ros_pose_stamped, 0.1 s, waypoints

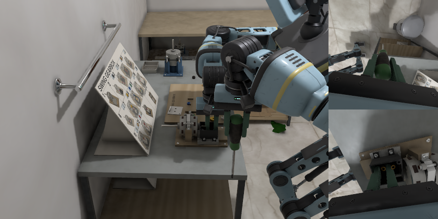R 465 61 47, 0 0 -100, 100 -6 0, 15. L 441 349 236, -1 0 -100, 98 -19 -1, 32. Base. Camera 596 1053 721, 3 -86 -51, -100 -2 -3
right_pose: {position: {x: 0.4647, y: 0.0606, z: 0.0469}, orientation: {x: -0.728, y: -0.686, z: 0.002, w: 0.001}}
right_gripper: {position: 0.0154}
left_pose: {position: {x: 0.4409, y: 0.3492, z: 0.2362}, orientation: {x: -0.773, y: -0.635, z: 0.004, w: 0.005}}
left_gripper: {position: 0.0315}
base: {forward: 0.0000, left: 0.0000, turn_left: 0.000}

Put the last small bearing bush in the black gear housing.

right_pose: {position: {x: 0.4647, y: 0.0570, z: 0.0809}, orientation: {x: -0.728, y: -0.686, z: 0.002, w: -0.001}}
left_pose: {position: {x: 0.4410, y: 0.3489, z: 0.2370}, orientation: {x: -0.773, y: -0.634, z: 0.005, w: 0.006}}
left_gripper: {position: 0.0000}
base: {forward: 0.0002, left: 0.0000, turn_left: 0.000}
